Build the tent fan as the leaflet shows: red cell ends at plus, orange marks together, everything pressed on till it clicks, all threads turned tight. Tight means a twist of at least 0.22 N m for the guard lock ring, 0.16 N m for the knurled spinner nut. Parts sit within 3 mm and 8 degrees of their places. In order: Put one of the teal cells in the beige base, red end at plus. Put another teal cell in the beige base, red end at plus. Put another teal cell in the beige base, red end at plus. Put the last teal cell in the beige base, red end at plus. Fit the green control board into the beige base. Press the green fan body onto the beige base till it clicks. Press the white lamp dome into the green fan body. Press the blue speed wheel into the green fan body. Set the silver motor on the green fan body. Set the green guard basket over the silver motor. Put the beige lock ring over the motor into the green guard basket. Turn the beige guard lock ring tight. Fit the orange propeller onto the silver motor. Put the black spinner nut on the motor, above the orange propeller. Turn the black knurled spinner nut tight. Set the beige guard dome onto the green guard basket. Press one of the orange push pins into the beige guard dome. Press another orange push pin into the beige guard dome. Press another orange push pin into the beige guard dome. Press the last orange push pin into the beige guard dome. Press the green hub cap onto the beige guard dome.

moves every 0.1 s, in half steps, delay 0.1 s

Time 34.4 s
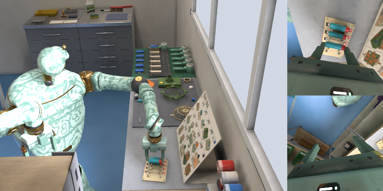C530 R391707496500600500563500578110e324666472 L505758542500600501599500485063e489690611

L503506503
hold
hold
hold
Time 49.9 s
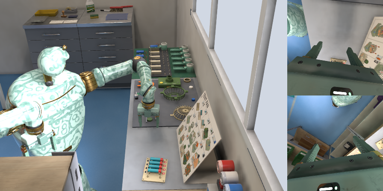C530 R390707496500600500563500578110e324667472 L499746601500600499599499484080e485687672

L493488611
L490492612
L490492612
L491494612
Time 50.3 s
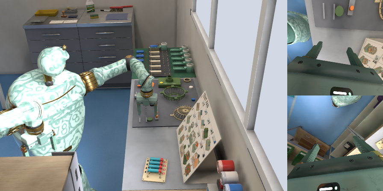C530 R390707496500600500563500578110e324667472 L497743624501600499599499483080e471695692

L492496613e417548558
L492496613e418548548
L492498613
L490500614503500503500
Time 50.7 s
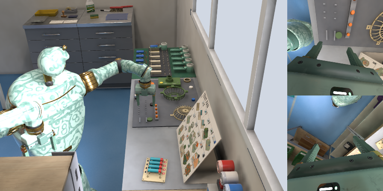C530 R390707496500600500563500578110e324667472 L496742648501600499598499483080e453705705

L490502614e423502533
L492504615e421492526
L492504615e429498520
L492506613e437506514
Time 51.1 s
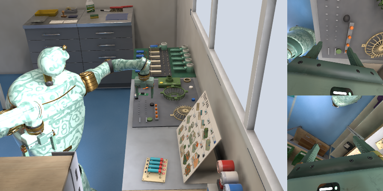C530 R390707496500600500563500578110e324667472 L494743672500600499598500483080e436708712

L492508613502502501500e447508509
L491510612
L491516612
L491522610e471520499
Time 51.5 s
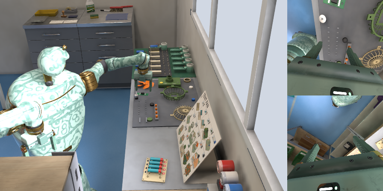C530 R390707496500600500563500578110e324667472 L492744696500600499598500482080e425710713

L492532608e482522499
Re500500500 L493540603e494538492
L495556584e505556485
L494566559e506560481
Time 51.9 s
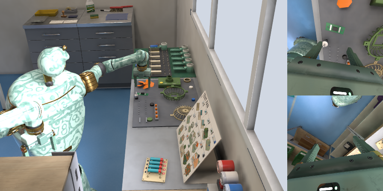C530 R390707496500600500563500578110e324667472 L490751719500600499598500482080e421716713

L496558532
L498540512
L499520502
L500506500
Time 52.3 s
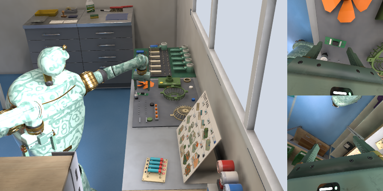C530 R390707496500600500563500578110e324667472 L490763727500600499598500482080e422725709

hold
hold
L500510500500502500460
L500522500500502500460
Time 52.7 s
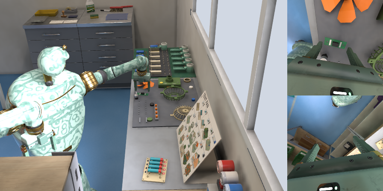C530 R390707496500600500563500578110e324667472 L490764727500600500598500482077e422726709

L502528501500502500476
L500526500e504524489
L500514500
L500504500
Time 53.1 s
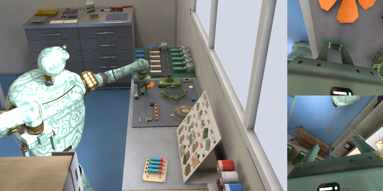C530 R390707496500600500563500578110e324667472 L490770727500600500598500480038e422730707

hold
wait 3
L500498500500500500462
hold
hold
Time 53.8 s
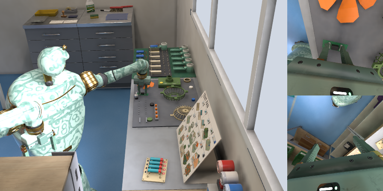C530 R390707496500600500563500578110e324667472 L490770727500600500598500480021e422731707

hold
L497492501
L497480501
L500456500
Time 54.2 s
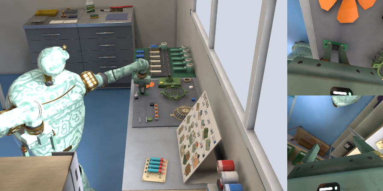C530 R390707496500600500563500578110e324667472 L490769727500600500598500480021e422730707

L501428498e500450521
L501420477e495442522
L503430442e494442519
L506450414e495450515
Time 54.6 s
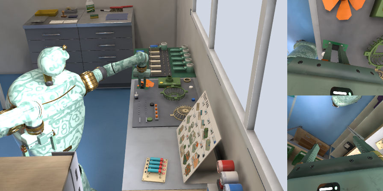C530 R390707496500600500563500578110e324667472 L490754724500600501598500480021e422721711

L506472399e501464511
L506488391e509474505
L507496389498498499500e518476503
L505500389e527484500
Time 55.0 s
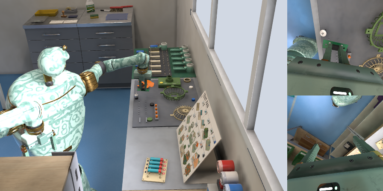C530 R390707496500600500563500578110e324667472 L492748702500600501598500480021e422712713

L505502389
L507504389
L507502389
L507502389e565486487
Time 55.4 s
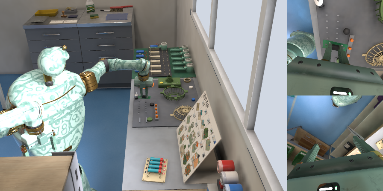C530 R390707496500600500563500578110e324667472 L493749678500600501598501481021e430707713

L505504389
L507504389496498499500
L507504389
L507504389
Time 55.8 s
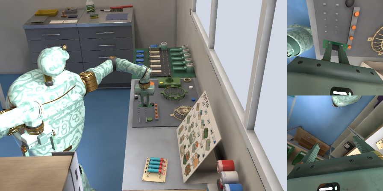C530 R390707496500600500563500578110e324667472 L495750655500600501598501482021e445703709

L507504389
L507504389
L507504389
L507504389
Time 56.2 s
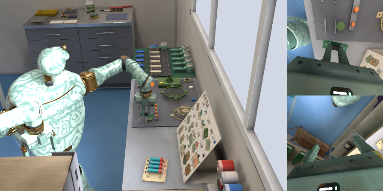C530 R390707496500600500563500578110e324667472 L496751631499600501598501482021e464697698

L507506389
L509506390e568478408
L509506390499498497500e561476406
L507504389
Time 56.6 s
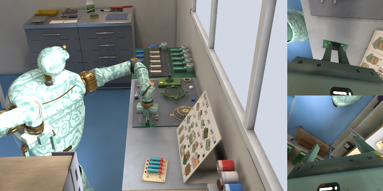C530 R391707496500600500563500578110e324666472 L497752607499600501598501482021e481694680

L509506390
L510506388
L509506390
L509506390
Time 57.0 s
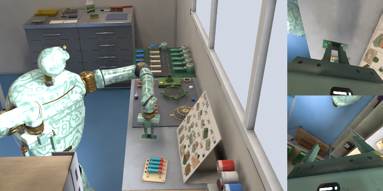C530 R391707496500600500563500578110e324667472 L499754583499600501598501483021e491691657

L509506390
L509508390
L509506390497498497500
L509506390
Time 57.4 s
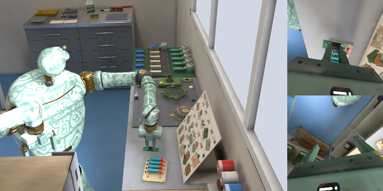C530 R391707496500600500563500578110e324667472 L500756560499600501599501483021e494691634

L509508390
L508512394
L508516400
L509516423
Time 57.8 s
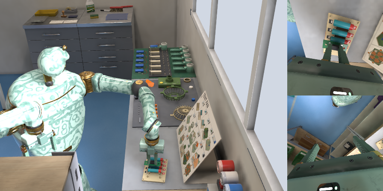C530 R390707496500600500563500578110e324667472 L502759537499600500599501484021e489695610

L507518458
L505514483
L504506493
hold
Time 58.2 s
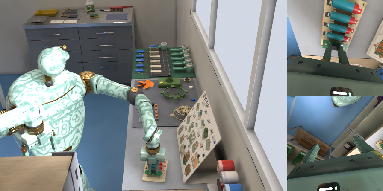C530 R391707496500600500563500578110e324667472 L503763528500600500599500484021e483699598

hold
L502500501
hold
hold
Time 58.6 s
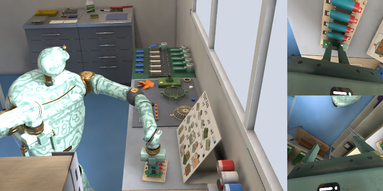C530 R390707496500600500563500578110e324667472 L503763528500600500599500484021e483699597

L500506500500498500500
L500514500
L499520502499498502500
L499520502
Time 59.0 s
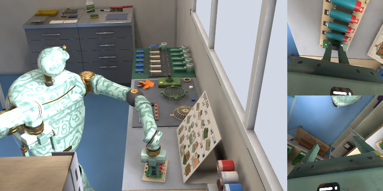C530 R390707496500600500563500578110e324667472 L503765527500600500599500485021e483700597

L500516500
L500514500
hold
hold
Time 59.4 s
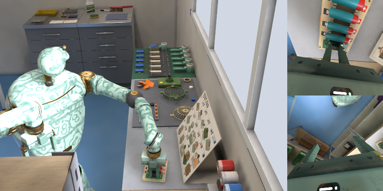C530 R390707496500600500563500578110e324667472 L503768527499600499599501485021e482702596

hold
L499506502501500498511
hold
hold
hold
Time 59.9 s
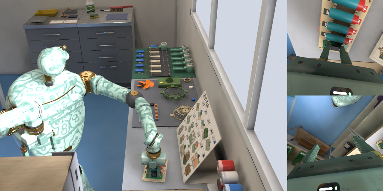C530 R390707496500600500563500578110e324667472 L503768528499600500599501486032e482702596

L500494500
L500480500
L499460516e514468521
L498444546500498500500
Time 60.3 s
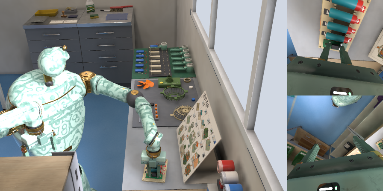C530 R391707496500600500563500578110e324667472 L503766528499600500599501485032e483701596

L500442575
L498452596499498502500
L499464606501496503500
L497472612502496501500
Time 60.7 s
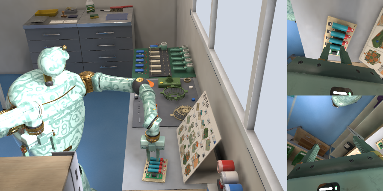C530 R391707496500600500563500578110e324667472 L503755544500600499599500487032e490693613

L496478614502496501500
L498482615
L500484615501496503500
L498486615
